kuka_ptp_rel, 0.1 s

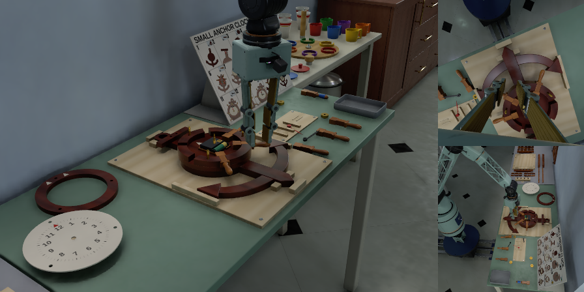R joints 5 36 106 0 38 25, 772 -60 102, 0 1 -100, 50 86 1, 34. Torso joints 38. Base. Camera 175 898 657, 53 -71 -46, -80 -60 -1

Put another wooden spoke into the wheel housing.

PTP_REL {A1 2.21, A2 -0.12, A3 0.68, A4 0.22, A5 -0.59, A6 -5.38}
